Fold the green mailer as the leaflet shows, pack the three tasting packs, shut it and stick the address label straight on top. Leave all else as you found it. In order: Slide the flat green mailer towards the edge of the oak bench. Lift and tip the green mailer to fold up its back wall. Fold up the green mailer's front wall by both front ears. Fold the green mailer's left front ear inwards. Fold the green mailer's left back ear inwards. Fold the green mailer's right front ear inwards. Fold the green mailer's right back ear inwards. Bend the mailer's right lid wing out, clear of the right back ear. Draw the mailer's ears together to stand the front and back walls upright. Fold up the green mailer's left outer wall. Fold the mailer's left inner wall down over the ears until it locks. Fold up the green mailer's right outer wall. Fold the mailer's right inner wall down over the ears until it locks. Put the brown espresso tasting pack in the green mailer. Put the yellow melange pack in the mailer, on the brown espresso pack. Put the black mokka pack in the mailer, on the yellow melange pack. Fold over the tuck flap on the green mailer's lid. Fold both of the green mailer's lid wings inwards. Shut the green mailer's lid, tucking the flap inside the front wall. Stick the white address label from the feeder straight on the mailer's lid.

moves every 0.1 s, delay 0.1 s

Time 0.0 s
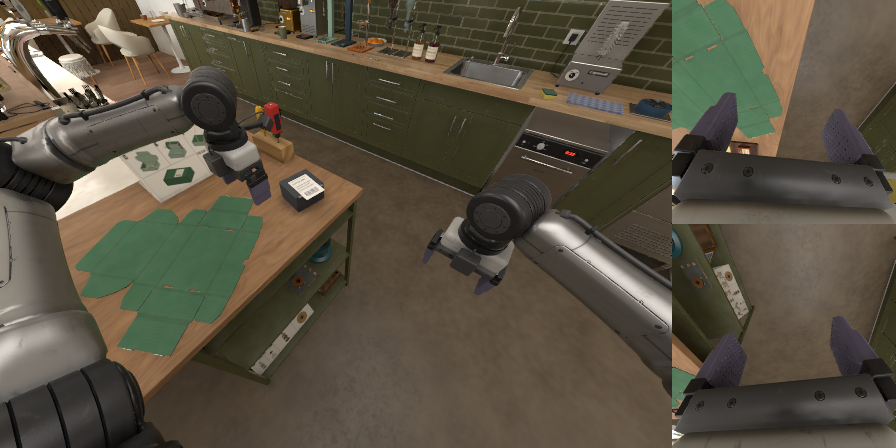C550 R560602302500600500578500437094e599566231 L454582342500600500578500437094e379555316 E539551

hold
B500500502
B501500507
B502500515
B503500523
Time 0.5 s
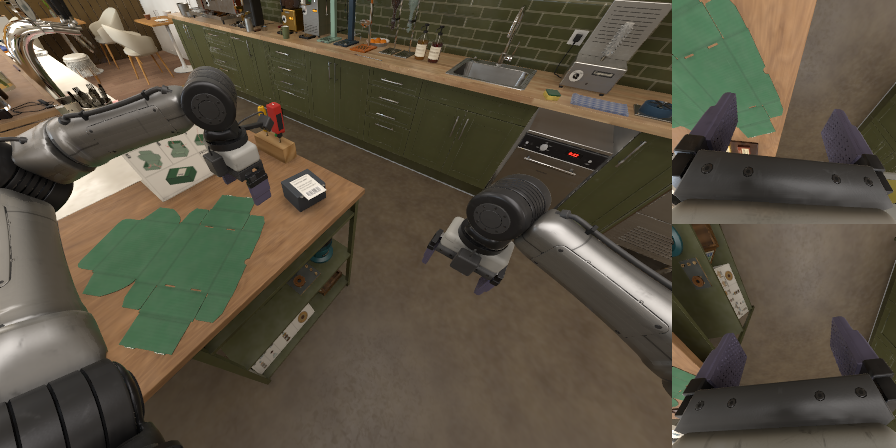C551 R560602302500600500578500437094e599566231 L454582342500600500578500437094e379555316 E539551

B503500530
B504500536
B505500542
B507499549
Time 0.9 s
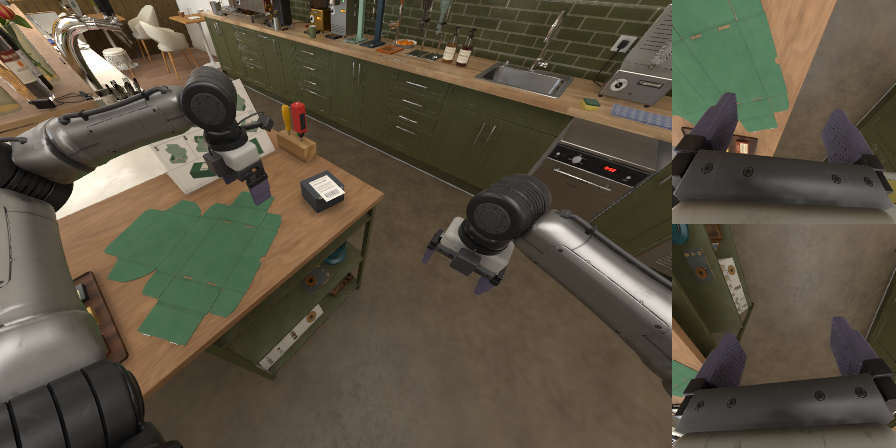C551 R560602302500600500578500437094e599566229 L454582342500600500578500437094e380555317 E539551

B507499555
B508499561
B509498566
B510497570
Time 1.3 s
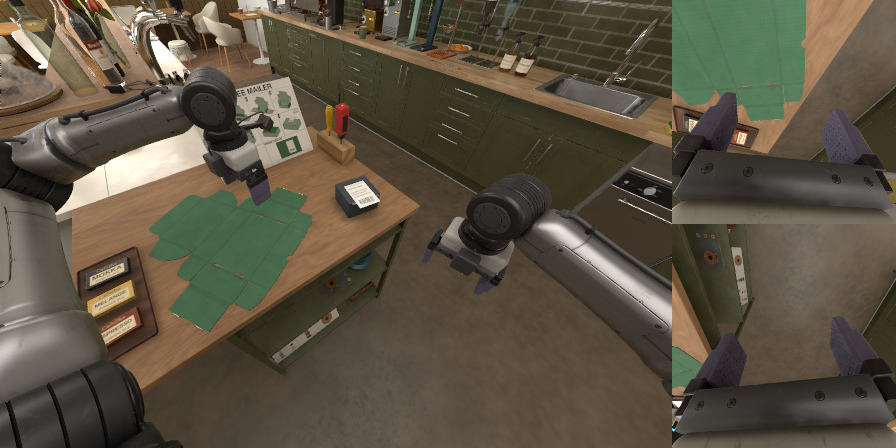C550 R560602302500600500578500437094e599566228 L454582342500600500578500437094e381555318 E539551

B510497573
B510497576
B510496579
B511494581
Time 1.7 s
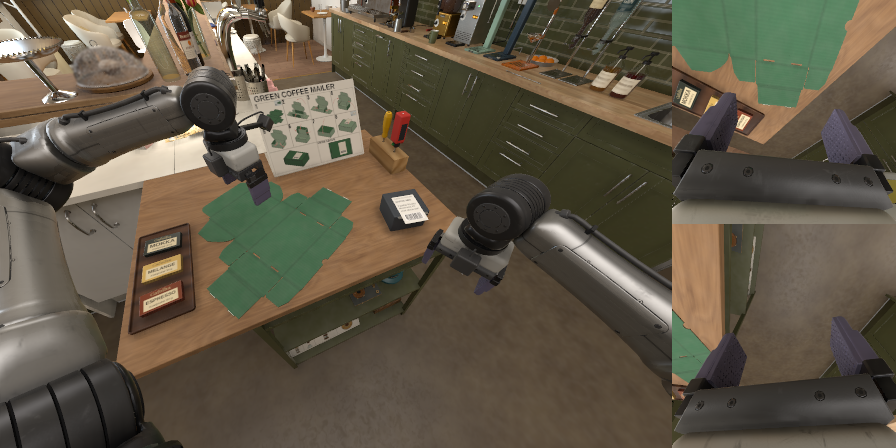C550 R560602302500600500578500437094e599566227 L454582342500600500578500437094e382555318 E539551

B511493582
B511493583
B510493583
B509492583
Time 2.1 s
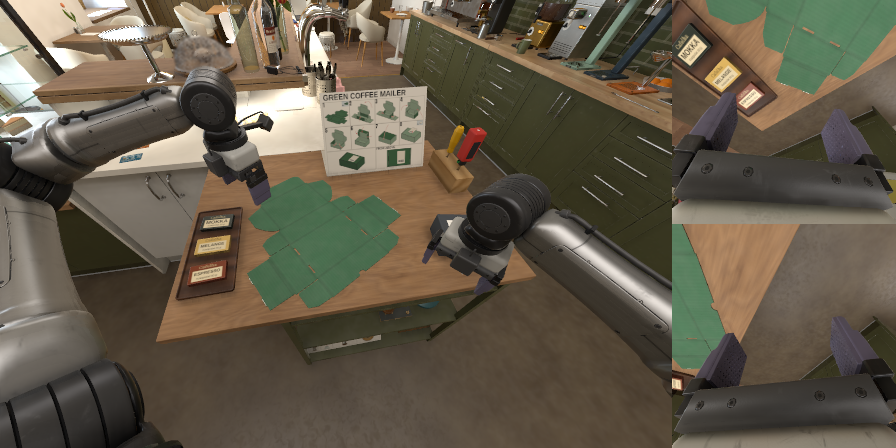C550 R560602302500600500578500437094e599566227 L454582342500600500578500437094e382555318 E539551

B508491581
B507491579
B507492576
B506492573
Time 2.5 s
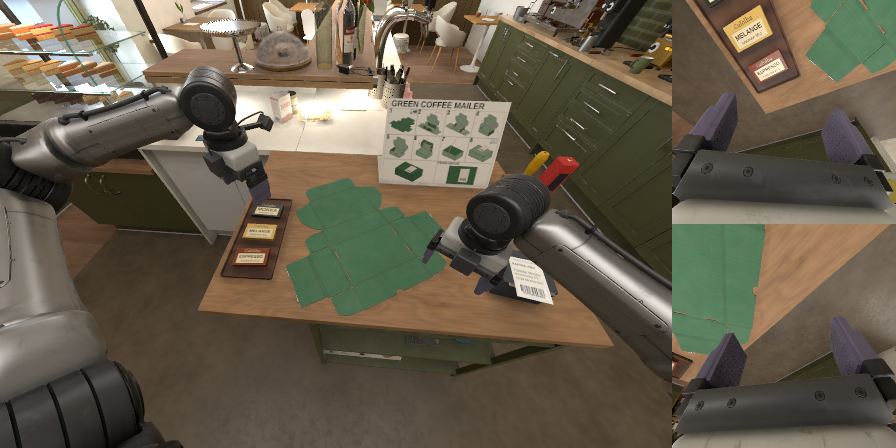C551 R560602302500600500578500437094e599566228 L454582342500600500578500437094e381555318 E539551

B505491569
B504492564
B503493559
B503494554
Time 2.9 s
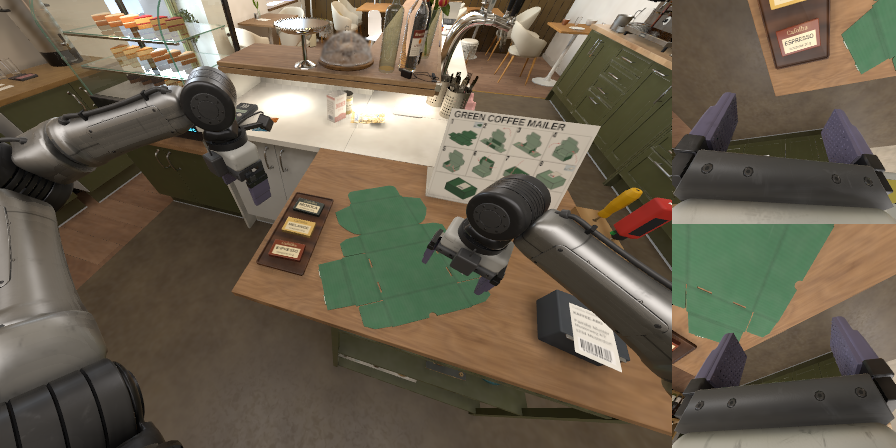C551 R560602302500600500578500437094e599566232 L454582342500600500578500437094e379555316 E539551

B502494548
B501495541
B501496535
B501497528
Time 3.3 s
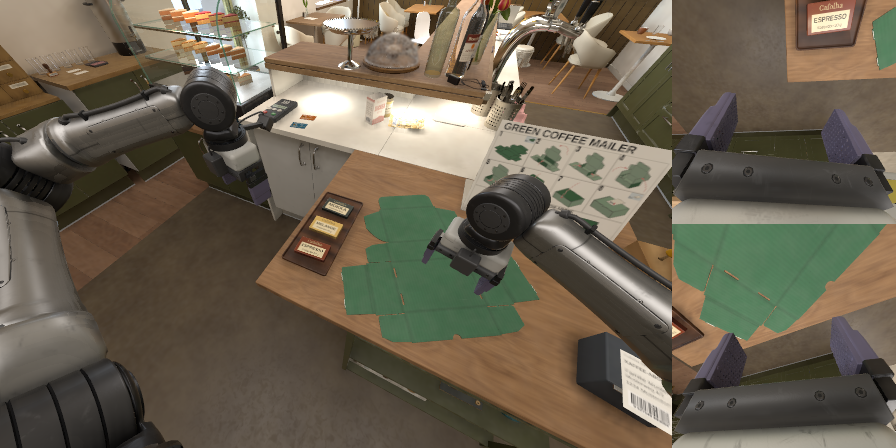C550 R560602302500600500578500437094e599566232 L454582342500600500578500437094e379555316 E539551

B501497521
B500498513
B500499506
hold
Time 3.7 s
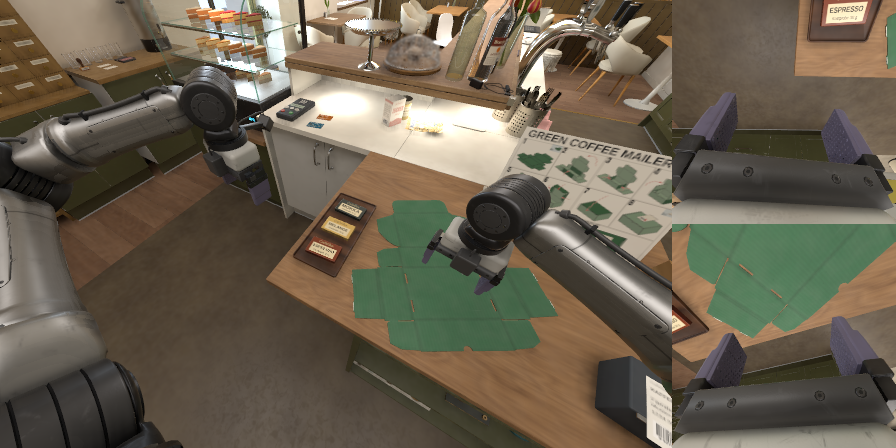C550 R560602302500600500578500437094e599566231 L454582342500600500578500437094e379555316 E539551

hold
hold
hold
E495500
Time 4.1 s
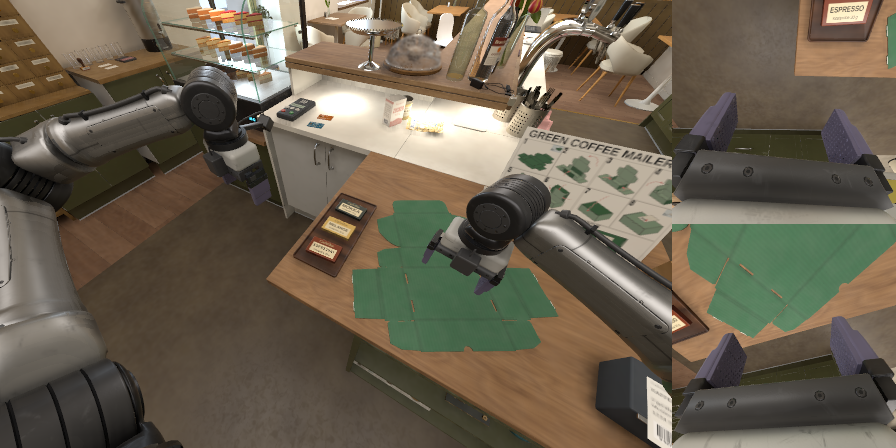C550 R560602302500600500578500437094e599566231 L454582342500600500578500437094e379555316 E539551

E474499
E442498
E409496
E386495
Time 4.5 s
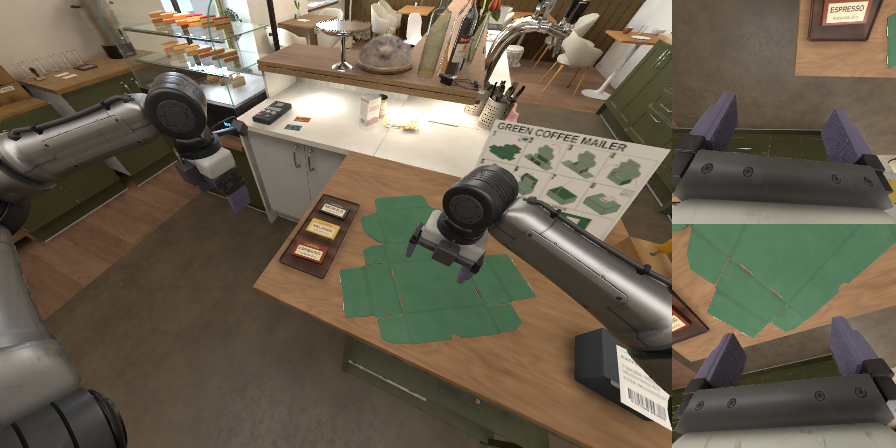C550 R549602310500600500586500449094e598567245 L438583334500600500586500449094e368555297 E531550

E380495
E391495
E418496
hold
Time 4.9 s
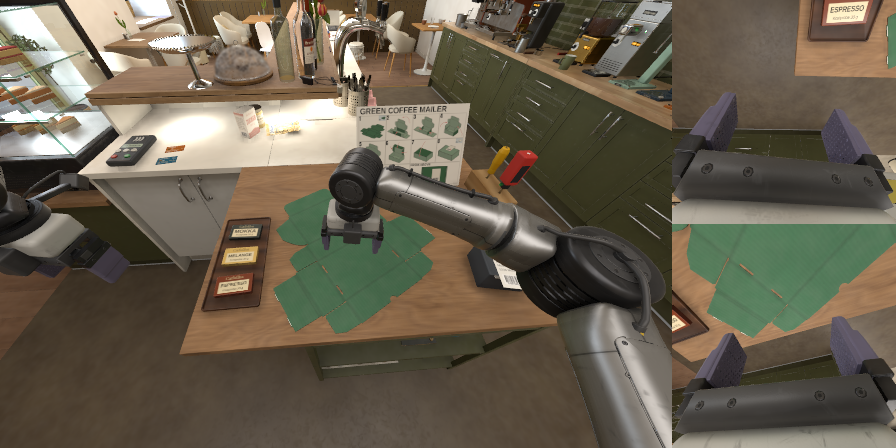C549 R506602323500600500600500496094e579567289 L397583291500600500600500496094e352555225 E502549

hold
hold
hold
hold
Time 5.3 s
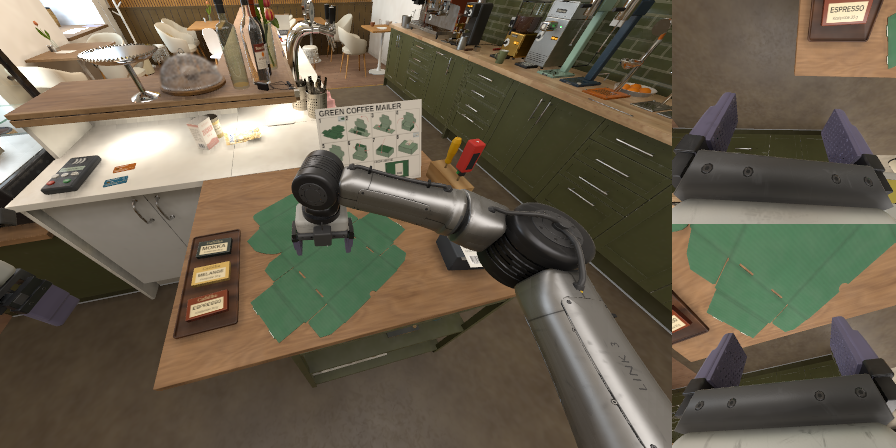C549 R495602322500600500600500507094e572567297 L390583279500600500600500507094e354555208 E496549

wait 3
R500500502500499500500
R499500506501497501500
R498501511503495503500
R497501516504493504500
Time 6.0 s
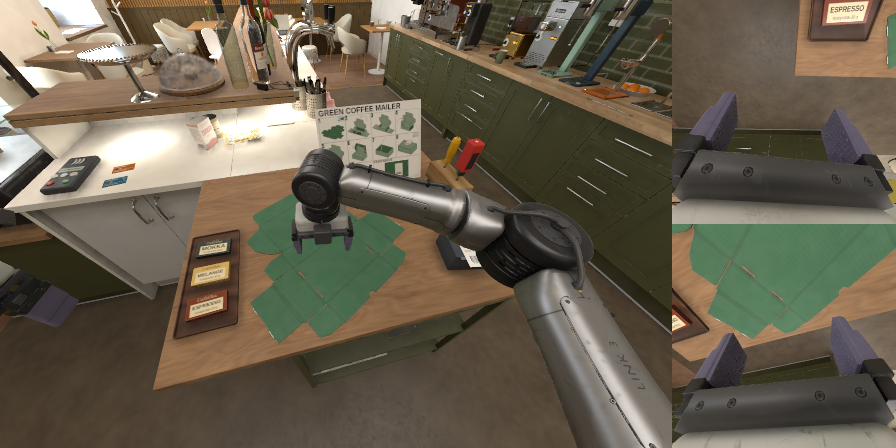C549 R495602324499600501599501510094e572567297 L390583279500600500600500507094e354555208 E496549

R498501521505490503500
R498502526507488504500
R499502530508486504500
R501501534510484503500
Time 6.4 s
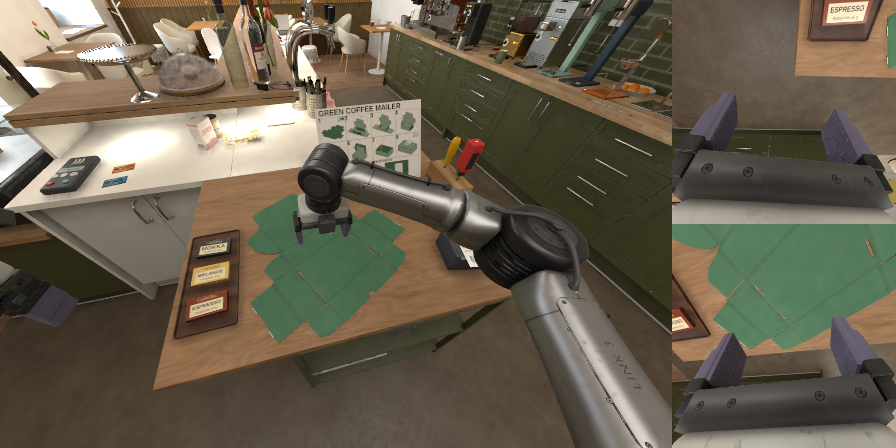C549 R494603334492599509596505526094e572568297 L390583279500600500600500507094e354555208 E496549

R502501538512483503500
R504501540513482501500
R507501542515480499500
R510501544516479497500e500508500
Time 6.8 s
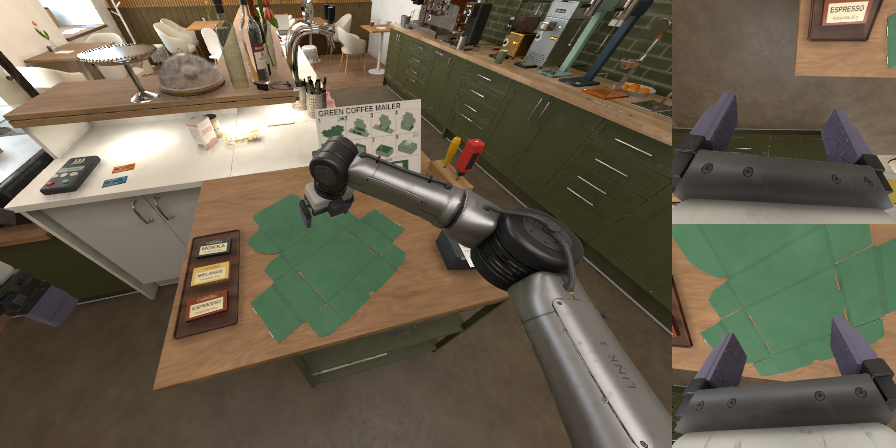C549 R495604351486596523586500551094e571570298 L390583279500600500600500507094e354555208 E496549

R513501545517480495500e499508501
R516501544517480493500e499507500 Le500500500
R519501543518480491500e500508500
R521501541517480489500e500505500
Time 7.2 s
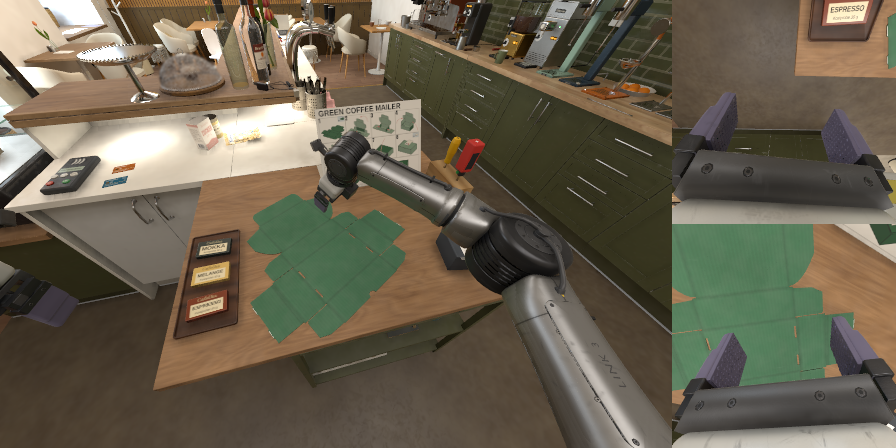C549 R501604370483590541565479573094e570573298 L390583279500600500600500507094e354555208 E496549

R523501539516481486500e499506499
R524501536516483485500e499506500
R524501532514484485500e501504499
R523501528513485485500e501503500
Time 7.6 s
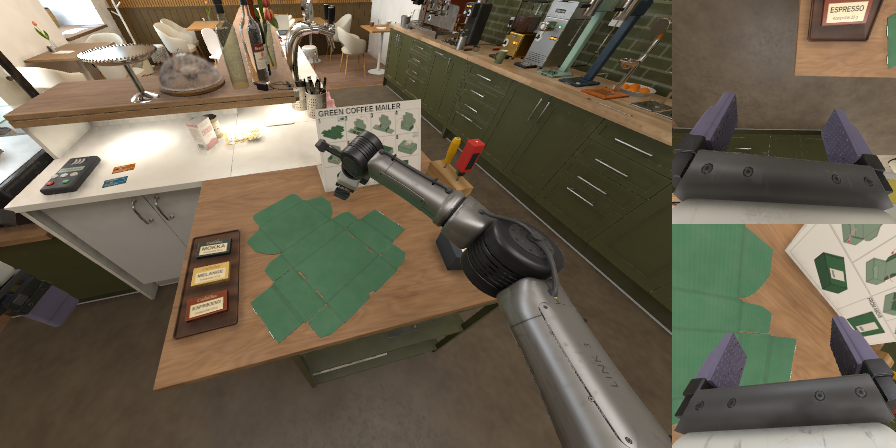C549 R511605386487581557536450579094e569576298 L390583279500600500600500507094e354555208 E496549

R522501524511487485500e500504500
R520501520509490486500e500504499
R518502516508491488500e501505501
R515501513506493490500e500504500
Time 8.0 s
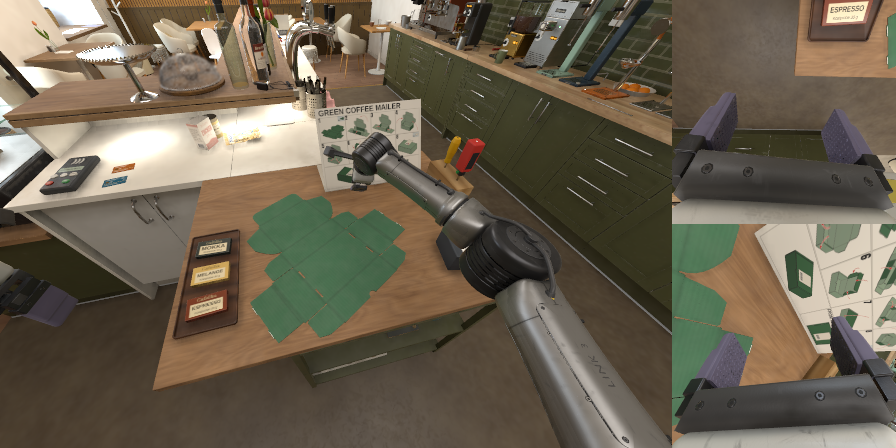C549 R520605396492574567508434574094e569576298 L390583279500600500600500507094e354555208 E496549

R511500510504495492500
R506500506503497494500
R503500503
hold
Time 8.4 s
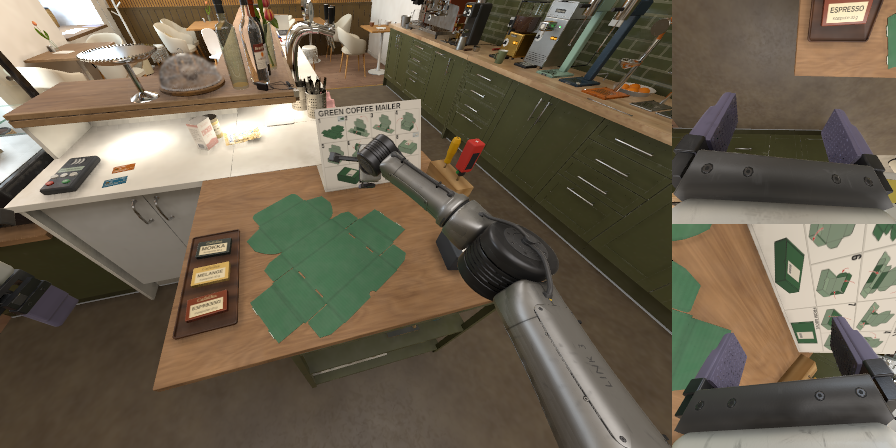C549 R524606400495571570496430571094e569578298 L390583279500600500600500507094e354555208 E496549

hold
R499500500500499500500
hold
hold
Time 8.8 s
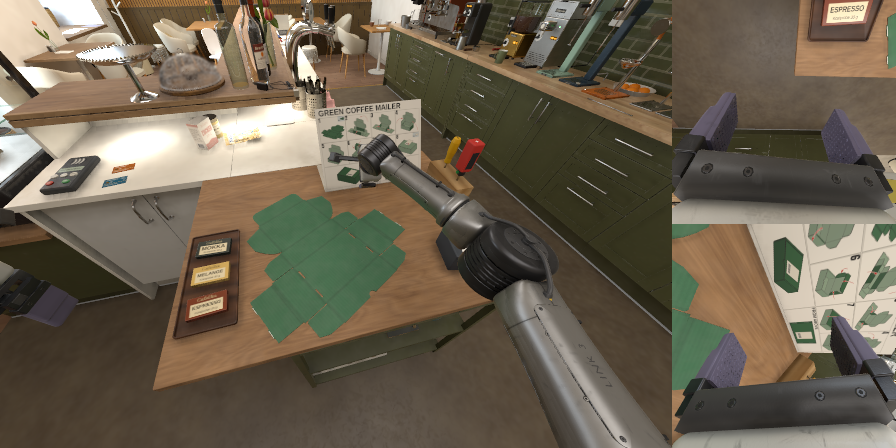C549 R525605400495571570495429571094e569578298 L390583279500600500600500507094e354555208 E496549

L501499502500500501500
L501498507500501502500
L503498512500501503500
L505497517500502504500e505490518
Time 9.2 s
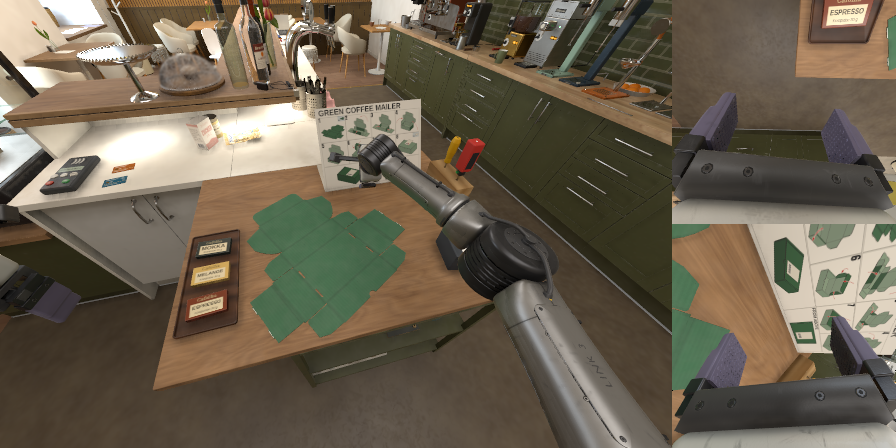C549 R525606400495571570495429571094e569578298 L391582281498600500600502506094e354554209 E496549

L508497522501503505500e506492523
R501500500 L512499527501503505500e509492530
L518501531501504505500e512491535
L523504535501506505500e515493540
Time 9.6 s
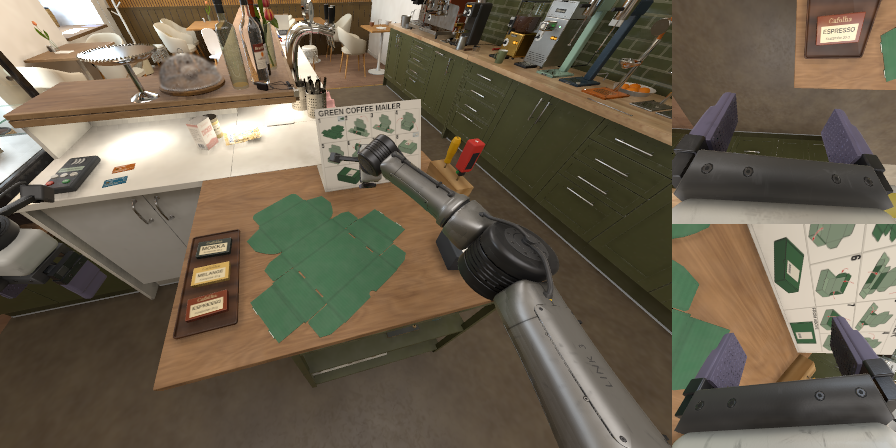C549 R525606400495571570495429571094e569578298 L395582291491600501600509502094e357550220 E496549

L529508537500507504500e518498544
L534512538500508502500e520504546
L539516537500508500500e522510546
L544520534500508499500e524515545
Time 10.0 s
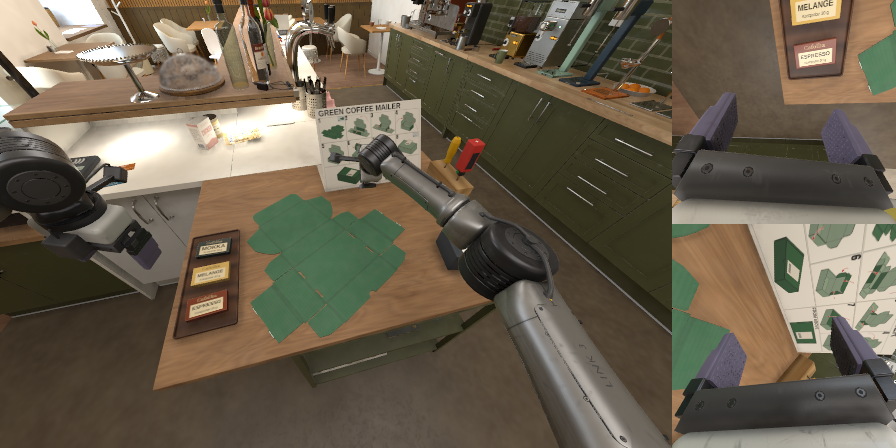C549 R525606400495571570495429571094e569578298 L409586307486599502599514491094e365549239 E496549

L547524531500508498500e525521543
L547525526500508496500e525525539
L545525522499507495500e524526533
L541525517499506495500e523526528
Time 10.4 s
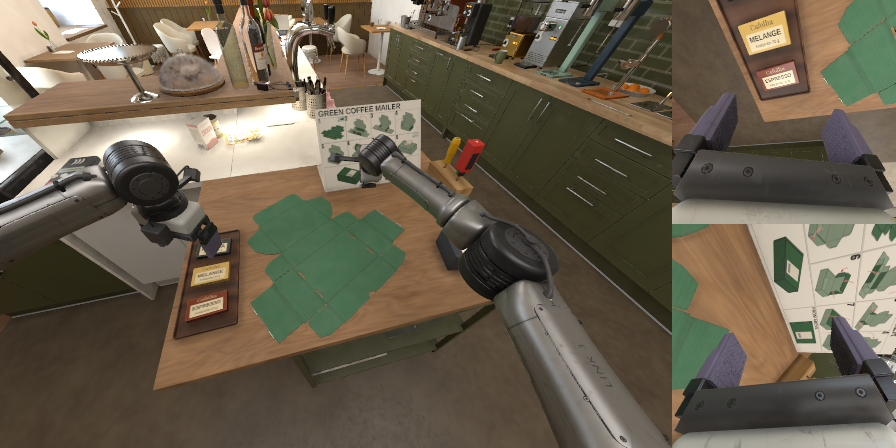C549 R525606400495571570495429571094e569578298 L429596320491600502597510480094e376557258 E496549

L537523513499505495500e520525522
L532519509499504495500e516521516
L524514506499502496500e512517511
L516509504500501497500e509513508
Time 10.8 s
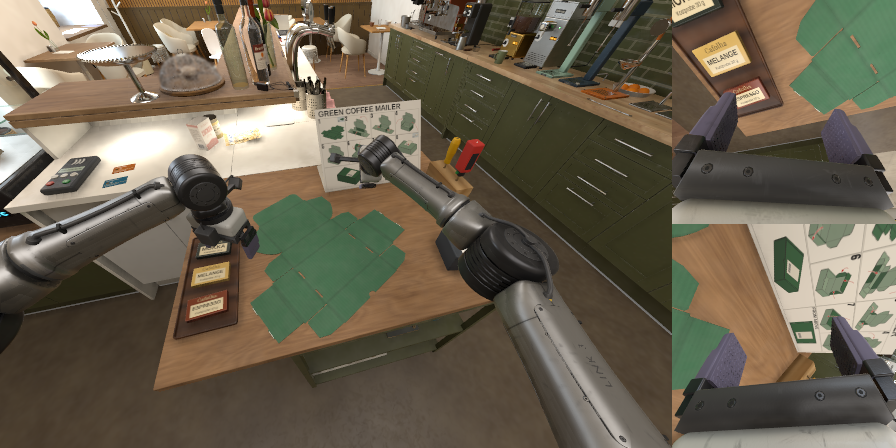C549 R525606400495571570495429571094e569578298 L444606325498600500596502473094e386568268 E496549

L508505502500501498500
hold
L500500500
hold
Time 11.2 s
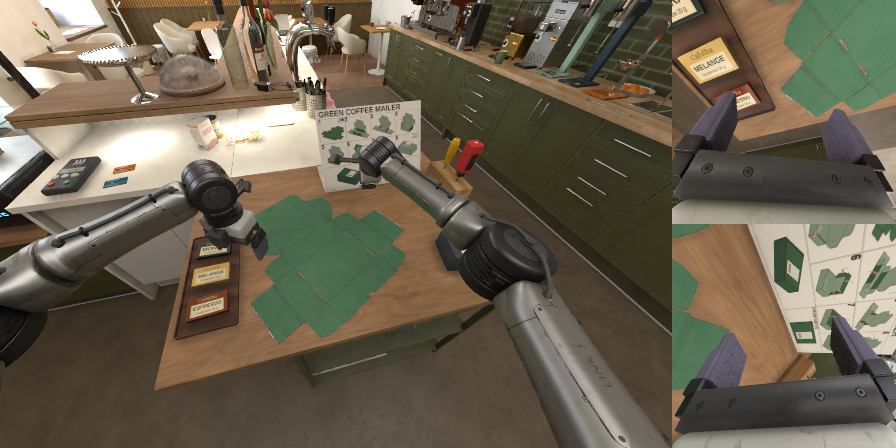C549 R525607400495571570495429571094e569578298 L448608326500600500596500472094e388572270 E496549

hold
R500505499500501500460 L500505500500500500460
R499512499500501500460 L499512500500500500460
R499522498500500500460 L499522499500500501460
R498529498 L499529499
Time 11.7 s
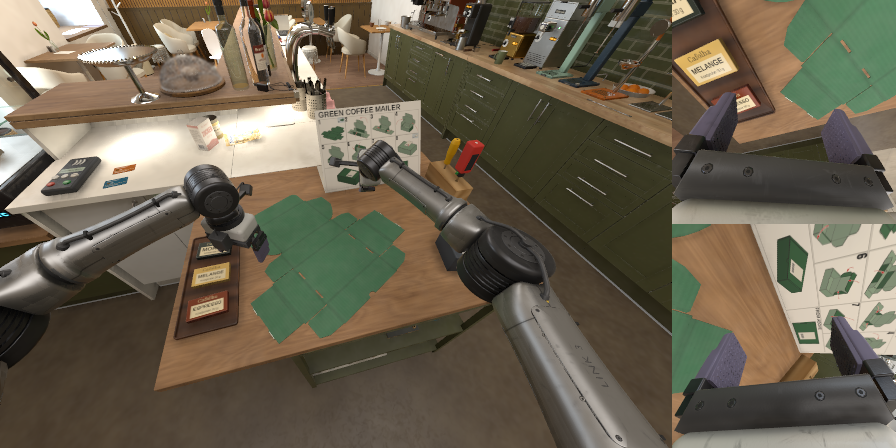C549 R525610400496571570495429571094e569580297 L447612326500600500596500472094e388573270 E496549

R498532498 L500533499500501500460
R498533498 L499534499500501500460
R498534498500501500500 L498533500500500500460
R499534498500501500460 L499533500500500500460e500513499
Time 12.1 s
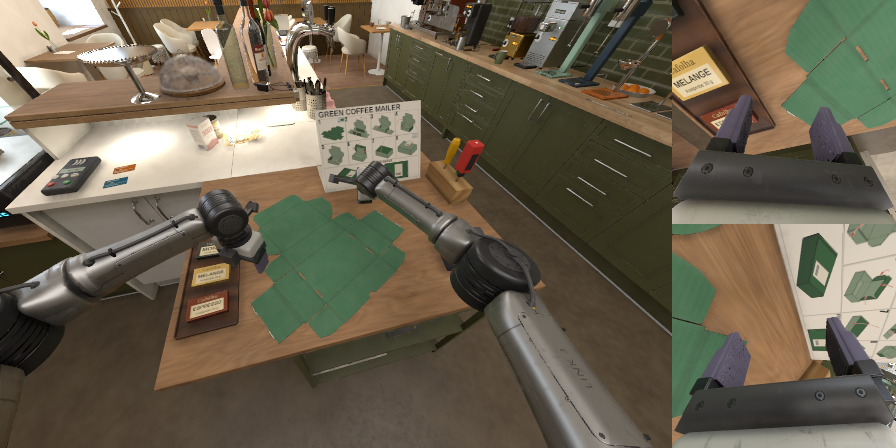C549 R524623399495571571495429571084e568587297 L447625325500600500596500471064e388580270 E496549

R498533498500500500460 L499534499500500500460e500511499
R499532498500500500460 L499532499500500500460e501513499
R499528498500500500460 L499527500500500500463
R499523499500500500460 L500523500
